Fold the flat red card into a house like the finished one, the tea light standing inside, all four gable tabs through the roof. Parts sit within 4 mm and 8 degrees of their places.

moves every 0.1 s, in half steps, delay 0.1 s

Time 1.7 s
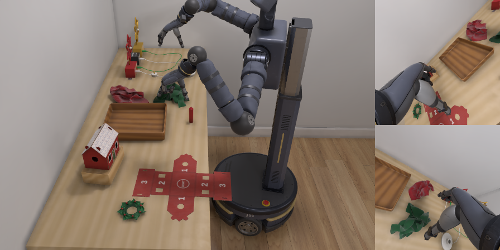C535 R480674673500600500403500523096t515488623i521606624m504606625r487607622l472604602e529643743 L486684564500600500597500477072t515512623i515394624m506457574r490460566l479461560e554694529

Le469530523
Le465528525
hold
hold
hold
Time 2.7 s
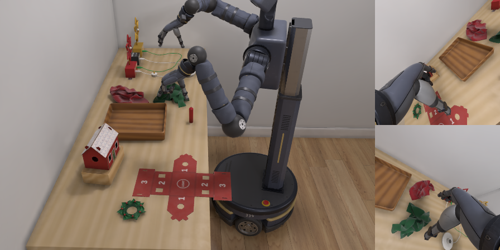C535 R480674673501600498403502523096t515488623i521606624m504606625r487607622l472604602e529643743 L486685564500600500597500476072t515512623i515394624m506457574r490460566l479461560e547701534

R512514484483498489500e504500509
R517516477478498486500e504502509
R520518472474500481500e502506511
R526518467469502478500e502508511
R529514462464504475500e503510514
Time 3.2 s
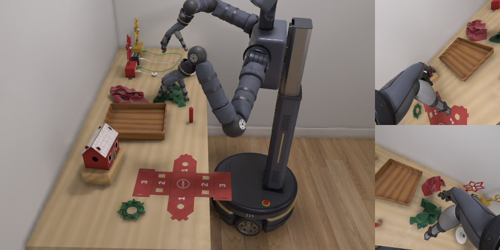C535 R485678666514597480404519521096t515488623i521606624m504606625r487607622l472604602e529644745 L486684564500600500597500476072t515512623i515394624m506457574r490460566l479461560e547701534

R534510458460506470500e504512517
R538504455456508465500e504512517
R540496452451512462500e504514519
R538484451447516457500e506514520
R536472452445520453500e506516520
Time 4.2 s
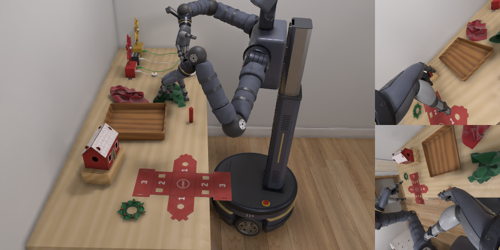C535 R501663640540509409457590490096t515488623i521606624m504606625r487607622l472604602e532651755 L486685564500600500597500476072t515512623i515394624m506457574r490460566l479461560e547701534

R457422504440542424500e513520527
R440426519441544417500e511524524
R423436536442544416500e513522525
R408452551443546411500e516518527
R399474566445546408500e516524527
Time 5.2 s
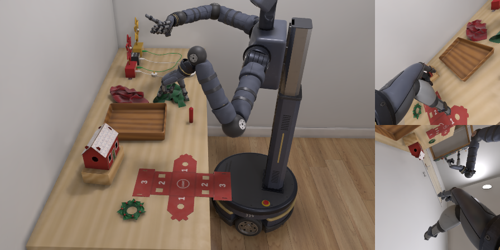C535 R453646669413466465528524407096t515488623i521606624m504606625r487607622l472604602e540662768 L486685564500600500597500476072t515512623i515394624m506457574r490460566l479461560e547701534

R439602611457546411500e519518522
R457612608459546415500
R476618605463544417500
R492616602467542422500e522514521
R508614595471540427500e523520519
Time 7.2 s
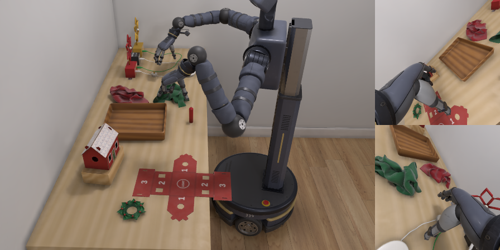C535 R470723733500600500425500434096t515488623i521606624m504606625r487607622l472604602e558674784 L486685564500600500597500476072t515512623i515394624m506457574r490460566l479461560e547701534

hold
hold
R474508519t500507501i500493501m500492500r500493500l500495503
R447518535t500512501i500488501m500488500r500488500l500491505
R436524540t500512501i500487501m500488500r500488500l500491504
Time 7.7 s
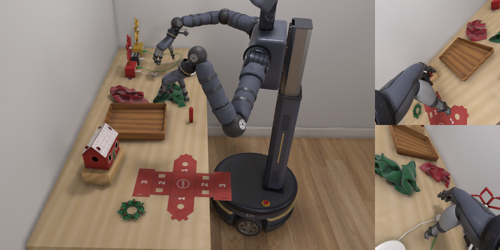C535 R466724735500600500425500434094t515492624i521601625m504602625r488602622l472602604e557674783 L486684564500600500597500476072t515512623i515394624m506457574r490460566l479461560e547701534

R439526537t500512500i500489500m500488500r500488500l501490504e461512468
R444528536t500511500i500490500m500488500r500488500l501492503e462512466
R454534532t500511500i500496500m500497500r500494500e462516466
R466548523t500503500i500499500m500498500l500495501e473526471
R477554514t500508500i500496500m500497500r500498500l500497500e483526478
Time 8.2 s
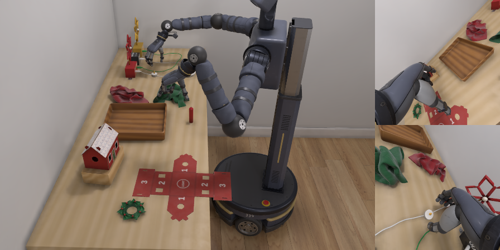C535 R452731744500600500425500434061t515509624i521585626m504586625r488585622l473589609e546679774 L486685564500600500597500476072t515512623i515394624m506457574r490460566l479461560e547701534

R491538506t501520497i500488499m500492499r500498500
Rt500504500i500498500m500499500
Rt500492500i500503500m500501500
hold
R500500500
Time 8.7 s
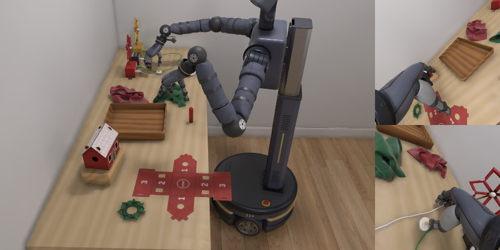C535 R450738746500600500425500434053t515515624i521582626m504583625r488584622l473586609e544682771 L486684564500600500597500476072t515512623i515394624m506457574r490460566l479461560e547701534

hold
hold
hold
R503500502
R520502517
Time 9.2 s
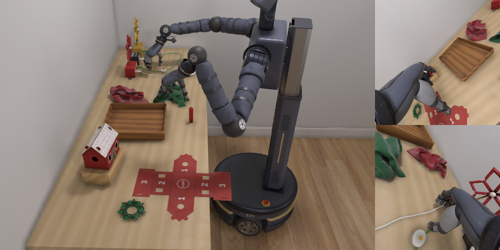C535 R450738746500600500425500434058t515510624i521583625m504584625r488584622l473586609e544682771 L486685564500600500597500476072t515512623i515394624m506457574r490460566l479461560e547701534

R538506534
R550506544
R548510540
R530524524
R510538506
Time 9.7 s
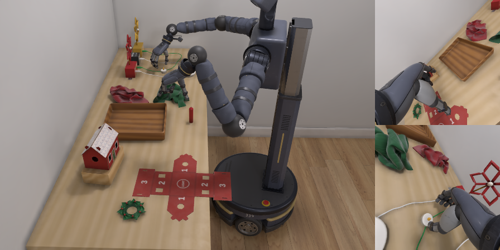C535 R460741754500600500425500434058t515510624i521583625m504584625r488584622l473586609e553683779 L486684565500600500597500476072t515512623i515394624m506457574r490460566l479461560e547701534

R500544500
R500540500
R500530500
R500518500
R500510500
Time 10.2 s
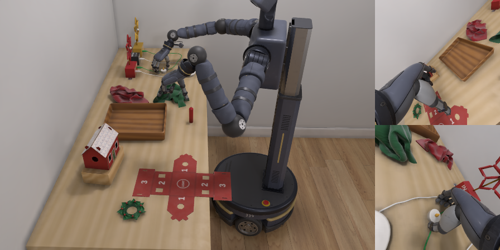C535 R460750754500600500425500434058t515510624i521583625m504584625r488584622l473586609e554688778 L486684565500600500597500476072t515512623i515394624m506457574r490460566l479461560e547701534

hold
hold
Rt500505500i500496500m500496500r500496500l500496500
Rt500506500i500495500m500495500r500495500l500495500
Ri500495500m500495500r500495500l500496500
Rt500504500i500495500m500495500r500495500l500496500
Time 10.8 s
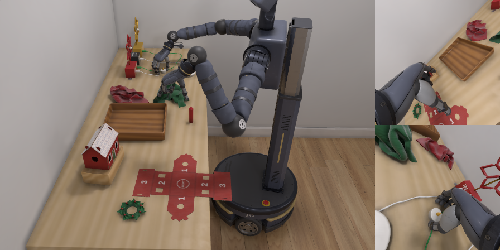C535 R460751754500600500425500434051t515514624i521580625m504580625r488581622l473582609e554689778 L486685564500600500597500476072t515512623i515394624m506457574r490460566l479461560e547701534

Rt500504500i500495500m500495500r500495500l500496500
Ri500495500m500495500r500495500l500496500
Rt500503500i500495500m500495500r500495500l500496500
Rt500504500i500495500m500495500r500495500l500496500
Ri500495500m500495500r500495500l500496500
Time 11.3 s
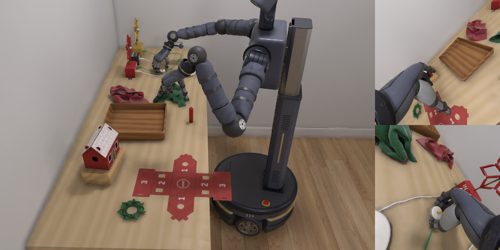C535 R460751754500600500425500434038t515519624i521572625m504573625r488573622l473576609e554689778 L486685564500600500597500476072t515512623i515394624m506457574r490460566l479461560e547701534

Rt500504500i500495500m500495500r500495500l500496500
Rt499499500i500495500m499500500r500495500l500495500
Ri500494500m500501500r500495500l500495500
Rt500506499i500497499m500498499r500496500l500494500
Rt501515497i500496498m501496499r500497500
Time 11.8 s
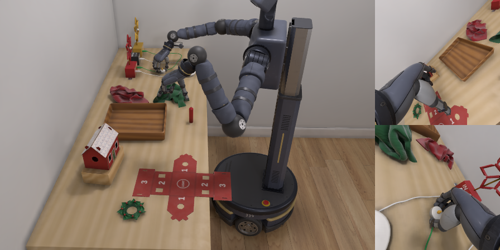C535 R460751754500600500425500434033t515520624i521566626m504569625r488565622l472569609e554689778 L486685564500600500597500476072t515512623i515394624m506457574r490460566l479461560e547701534

Rt502513498i500498499l500497500
Rt501508499
Rt501509499i500494499m500496499
Rt501511498i499493498
hold
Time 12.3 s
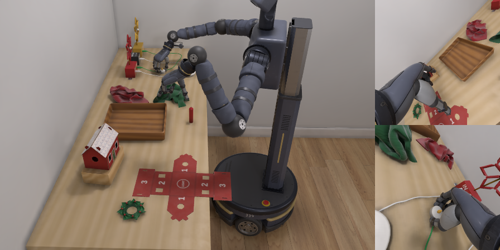C535 R460751754500600500425500434030t516523624i521567626m504569625r488562622l472564609e554689778 L486685564500600500597500476072t515512623i515394624m506457574r490460566l479461560e547701534

R500494496t501513497i499492498m500494498r500498500l500498500e499490502 L501500506t500496501i500504501
R504470472m500494499e502476508 L501508539t500488502i500511502e512484489
R508442443500498500500 L502518575500502500500t500489501i500512501e527456472
R512436425 L505524593498504499500t500489499i500513495e527432465
R514446414500496500500 L504524598t500490494i500511490e514420471
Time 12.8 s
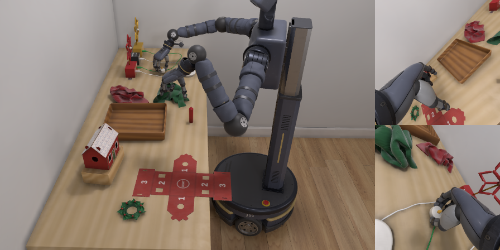C535 R460747750500600500425500434029t516523624i521567625m504568626r488560622l472562609e554684780 L486686570500600500597500476060t515504625i515403626m506457574r490460566l479461560e549697531

R513456409 L502524598501504498500t500489487i501513483
R512462406500496500500 L500522597t501489484i501509487
R513466409 L502522589t500495490i500503493e510328492
R513464413498496499500m500494498 L506520584503502499500t499496495i499499500e503318514
R514464411 L505522589t500493498i501505499m500500499r500500499l500500499e478334543
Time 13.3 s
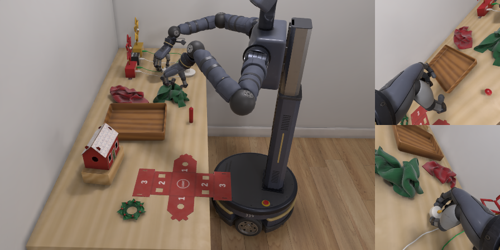C535 R464733725500600501427500432029t516523624i521567625m504568626r488560622l472562609e551678778 L486693597502600499596498474031t516486609i516423608m506457574r490460566l479461560e552663525

R514466407498496499500 L501524595501504498500t500498499i500500499m500500501r500499500l501500500e452358564
R512464403500496500500 L499524599t501494498i501507497m500500499r500500499l500500499e436386578
R512462403 L502524598503504499500t500501499i499499500m500500501r500500501l500500501
R514462404500496500500 L504524598503504499500i500499501
R516462404e460472458 L504524598
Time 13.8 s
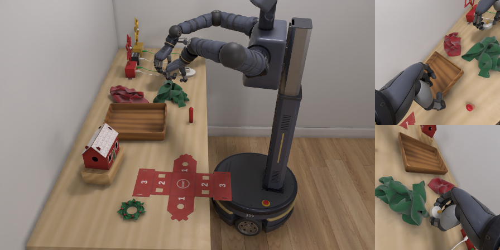C535 R467725702500600500429500430029t516523624i521567625m503568626r488560622l472562609e543673771 L487698619503600498596497471023t516480607i517427606m506457574r490460566l479461559e540627543

R514462404500496500500e461468454 L502522598500502500500e422472593
R512464406 L503524596500504500500e417508578
R510474433500498500500 L502518568e438520548
R505488470 L501508529503502499500
R503496495t500514497i500491498 L501498506
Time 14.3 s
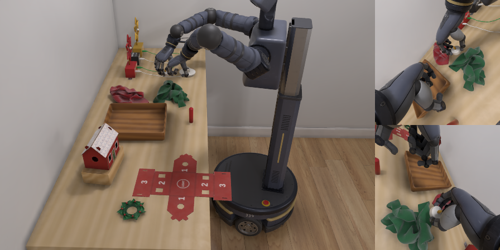C535 R471715676500600500431501428029t516523624i521567625m503568626r488560622l472562609e533666760 L488705645504600498595496468027t516482607i516424608m506457575r490460567l479461560e521622565

hold
hold
hold
R498502499
L498500499
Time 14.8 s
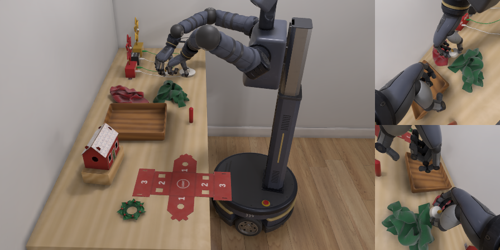C535 R472714676500600500431500428029t515523624i521566626m503568626r488560622l472562609e533666759 L488705646504600499595496468027t516482607i516424608m506457575r490460567l479461560e520622565

R500500500 L498500499
hold
hold
hold
B500500497
B500500490
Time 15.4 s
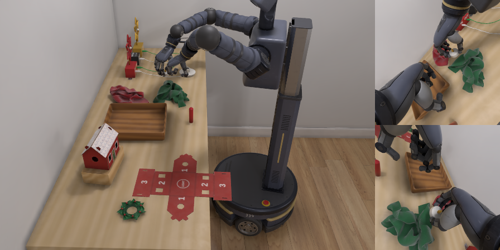C535 R471714676500600500431500428029t515523624i521566626m503568626r488560622l472562609e533666759 L487705646504600499595496468027t516482607i516424608m506457575r490460567l479461560e520623565

B500500479
R501500503 B500500469
B500500460
Rt500514497i500492498m501493497 L501498503 B500500452
R501500503 B500500445
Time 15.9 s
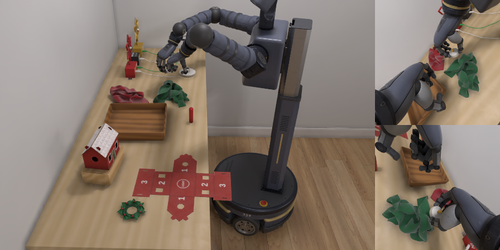C535 R473714685500600500426500432029t515523624i521566626m503568626r488560622l472562609e542666765 L487705653504600499592496462027t516482607i516424608m506457575r490460567l479461560e513623572

B500500438
L501500503 B500500432
B500500426
R502498501 B500500422
R502498501 B500500420
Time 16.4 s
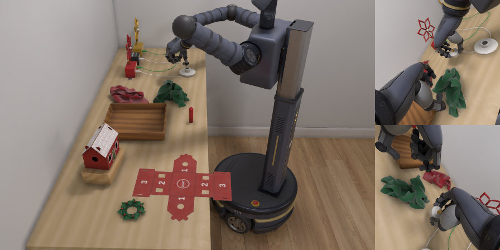C535 R485714717500600500412500453029t515523624i522566626m504568625r488560622l472562609e570666777 L490705684503600498580496440027t516482607i516424608m506457575r490460567l479461560e496622597

B500500418
B500500417
B500500418
B500500420
B500500423
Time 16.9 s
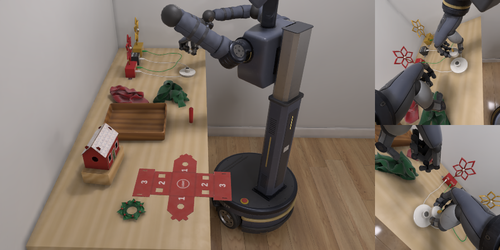C535 R509714751500600500402500482029t515523624i522566626m504568625r488560622l472562609e608666782 L504705717502600497558496419027t516482607i516424608m506457575r490460567l479461560e483622632

B500500427
B500500432
B500500438
B500500445
B500500453
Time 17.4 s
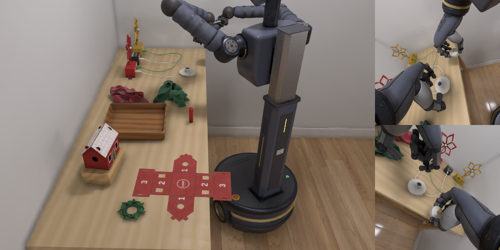C535 R538714773500600500400500508029t515523624i522566626m504568625r488560622l472562609e641666777 L524705741501600496535496406027t516482607i516424608m506457575r490460567l479461560e482622665

L499500497 B500500462
R497500498 B500500471
B500500480
L497500498 B500500490
R498500499 B498500498
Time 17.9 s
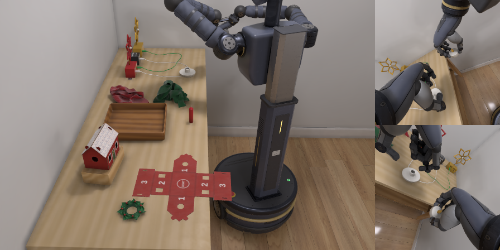C535 R553714781500600500402500521029t515523624i522566626m504568625r488560622l472562609e657666772 L536705751501600496522496403027t516482607i516424608m506457575r490460567l479461560e484622682

B493500502
B485500503
Rt501514497i499492498 B477500505
B469500506
B462500507
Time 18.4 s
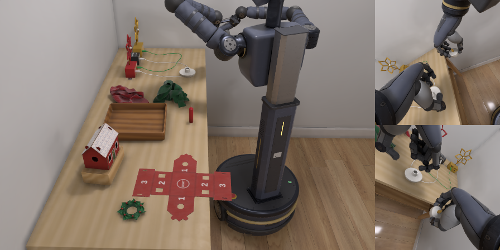C535 R555715776500600500402500521029t515523624i521566626m504568625r488560622l472562609e658666766 L537705746501600496522496403027t516482607i516424608m506457575r490460567l479461560e486623676

B456500508
B450499510
B445499511
B440499510
B436499510
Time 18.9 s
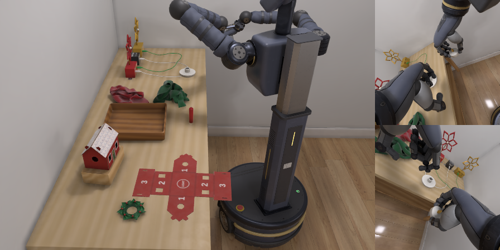C535 R558715750500600500402500518029t516523624i521566626m504568625r488560622l472562609e662666745 L542705720501600496525496403027t516482607i516424608m506457575r490460567l479461560e493623648

B432499511
B429499511
B428499512
B427499513
B427499513
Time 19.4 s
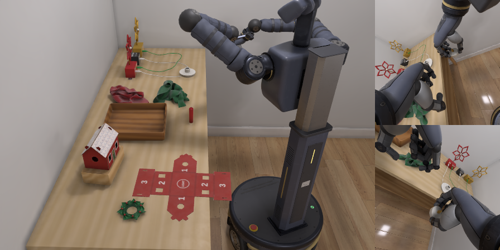C535 R566714714500600500401500513029t516523624i521566626m504568625r488560622l472562609e670666713 L551705683501600496530496405027t516482607i516424608m506457575r490460567l479461560e505623609

B427499512
B429499512
B431499512
B435499511
L499500502 B439499510
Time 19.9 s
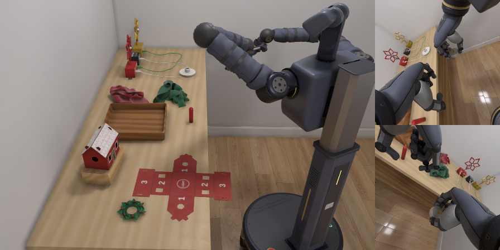C535 R576714675500600500400500509029t516523624i521566626m504568625r488560622l472562609e680666679 L563705644501600496534496406027t516482607i516424608m506457575r490460567l479461560e520623568

B443500509
B448500509
B454500509
B461500509
B467500506
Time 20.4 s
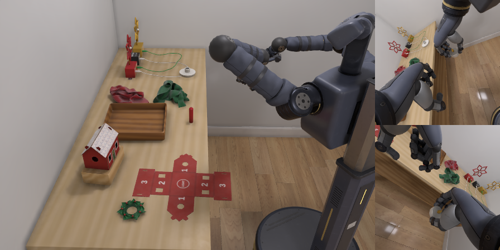C535 R585714646500600500400500505029t516523624i521566626m504568625r488560622l472562609e689666654 L573705614501600496537496407027t516482607i516424608m506457575r490460567l479461560e532623537

B474500505
B482500503
B490500502
B497500502
B501500507
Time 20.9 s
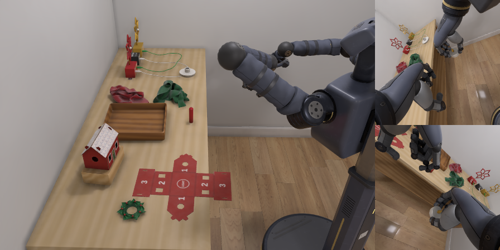C535 R589714634500600500400500504029t516523624i521566626m504568625r488560622l472562609e693666644 L577705602501600497539496408027t516482607i516424608m506457575r490460567l479461560e538623524

B504500514
B505500524
R498498496 B506500532
B508500540
L497500498 B510500547
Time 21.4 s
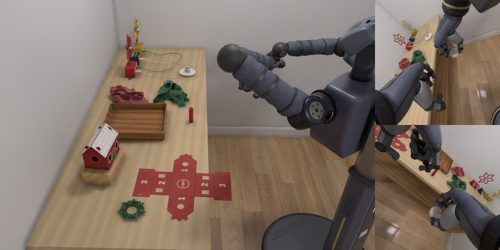C535 R581714631500600500400500497029t516523624i521566626m504568625r488560622l472562609e684666647 L571705598502600496544496411027t516482607i516424608m506457575r490460567l479461560e537623518

L498500499 B511500554
L498500499500498500500 B512501560
R499500497 B514501566
B515501570
B516501574
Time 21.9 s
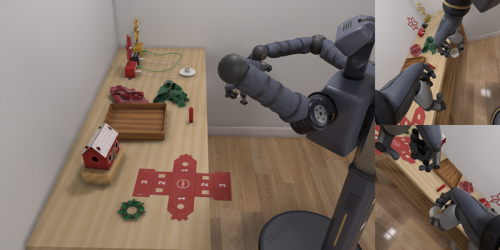C535 R557714617500600500403500477029t516523624i521566626m504568625r488560622l472562609e654666653 L554705583502600497563496422027t516482607i516424608m506457575r490460567l479461560e537622497

B517501579
L501500498 B517501582
R499500497 B517501584
B517501585
B518501585
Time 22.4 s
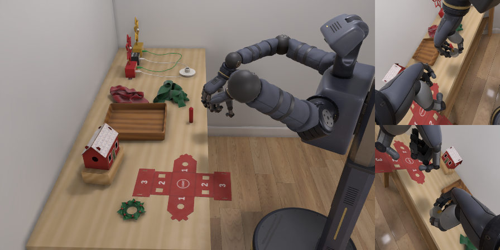C535 R530714593500600500412500453029t516523624i521566626m504568625r488560622l472562609e610666652 L536705559503600497580496441027t516482607i516424608m506457575r490460567l479461560e544622469

B518501585
B518501583
B517501581
B516501577
Rt502514497 B515501574
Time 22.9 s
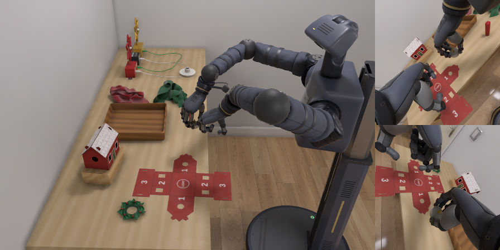C535 R507714553500600500433500426029t516523624i521566626m504568625r488560622l472562609e567666638 L524705523504600499596496471027t516482607i516424608m506457575r490460567l479461560e559623443

R502498501 B514501568
B513501562
B512501556
B510501549
B509501541
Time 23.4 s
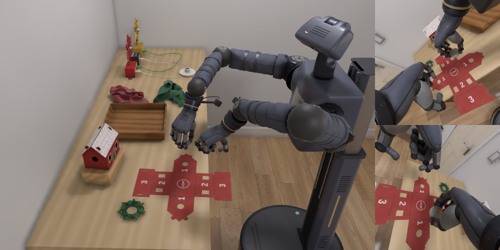C535 R500714522500600500451500413029t517523624i521566626m504568625r488560622l472562609e537666617 L524705497504600500600496493027t516482607i516424608m506457575r490460567l479461560e577623426

R501498503 L501498503 B507501533
B506501525
B504501517
R501500503 L501500503500502500500 B502501508
hold
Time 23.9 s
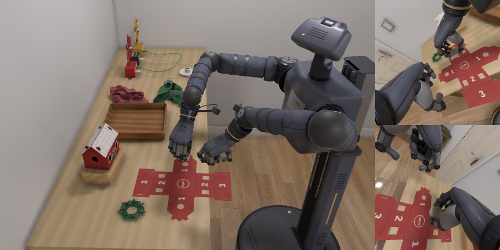C535 R499714504500600500463500407029t517523624i521566626m504568625r488560622l472562609e525666605 L526705482504600500600496507027t516482607i516424608m506457575r490460567l479461560e586622420

hold
Rt500514497m500494498
hold
hold
B500500500
L499498497
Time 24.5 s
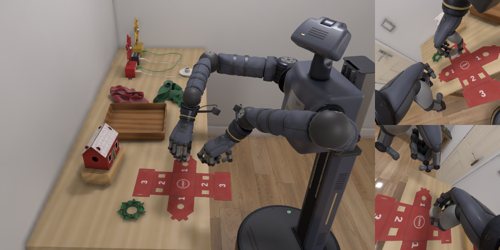C535 R499714504500600500464500407029t516523624i521566626m504568625r488560622l472562609e525666605 L526705482504600500600496506027t516482607i516424608m506457575r490460567l479461560e586622420

L499494490502496501500
L497490479501492503500
L494486468502488504500e524496489
L492480460502484504500e533494485
L495476452504482505500e542498482
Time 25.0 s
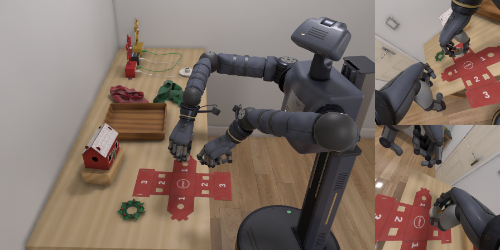C535 R499714504500600500464500407029t516523624i521566626m504568625r488560622l472562609e525666605 L525703478502600501599497511027t516482607i516424608m506457575r490460567l479461560e590622418

Rt499514497 L496474443506478506500e550502477
L499472435507474507500e557504474
L500470429509472508500e562510470
L504470427511472509500e567516469
L508472424515470510500e570524469
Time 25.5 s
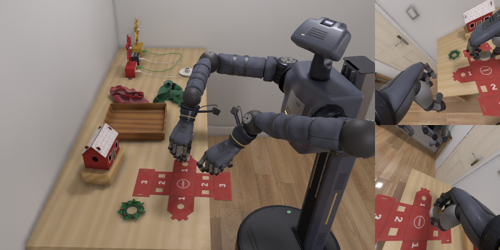C535 R499714504500600500464500407029t515523624i521566626m504568625r488560622l472562609e525666605 L524696462496600508595502532027t516482607i516424608m506457575r490460567l479461560e604624411

L513476423518468509500e573534468
L517482425519470507500e570544469
L519492429520472506500e566554471
L519504434523472505500e560562472
L519518441521474504500e550574473
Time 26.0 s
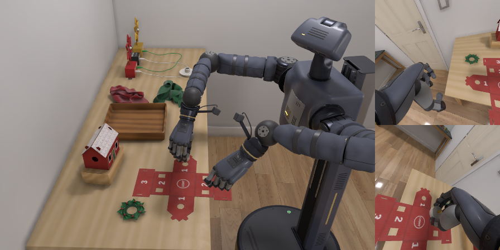C535 R499714504500600500464500407029t515523624i521566626m504568625r488560622l472562609e525666605 L527690443484596522582501557027t516482607i516424608m506457575r490460567l479461560e623634402

L518534452521480501500e539582475
L515548465520486498500e528592478
L510558480518490497500e512592484
L504568500516496494500e500596486
L496572521514502492500e484596492
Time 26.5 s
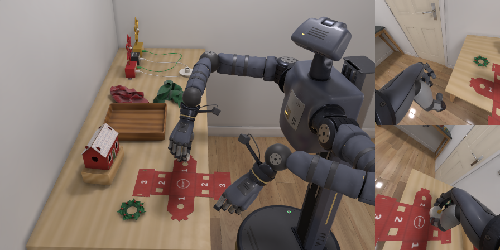C535 R499714504500600500464500407029t515523624i521566626m504568625r488560622l472562609e525666605 L531700432478590537572489569027t516482607i516424608m506457575r490460567l479461560e632658396

L489570540512508493500e468590494
L486568555509512494500e456586503
L479558570504518493500e442580506
L479556581500522493500e433566509
L476546589496524495500e422552514
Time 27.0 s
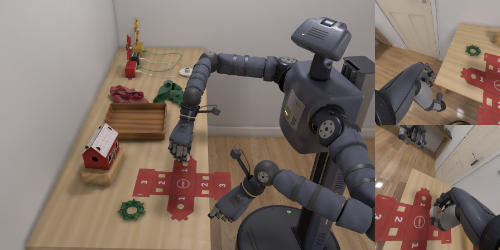C535 R499714504500600500464500407029t515523624i521566626m504568625r488560622l472562609e525666605 L528718444488587548576477561027t516482607i516424608m506457575r490460567l479461560e623681396

L479540593493528496500e419544519
L481534592489530498500e416534525
L484528589487530499500e418522524
L488522585485530502500e422512526
L490516579482530503500e423502527
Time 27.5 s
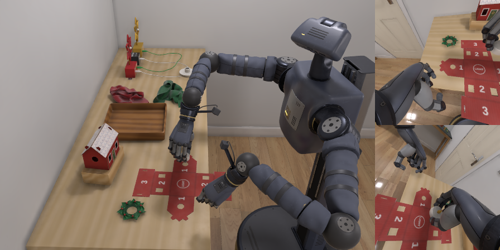C535 R499714504500600500464500407029t515523624i521566626m504568625r488560622l472562609e525666605 L523728468502591542589479541027t516482607i516424608m506457575r490460567l479461560e601692401

L493512574479528503500e421492531
L494510565479526503500e427488532
L495508556479526503500e436484530
L496508547480524506500e444480528
L499506539480520506500e450478527
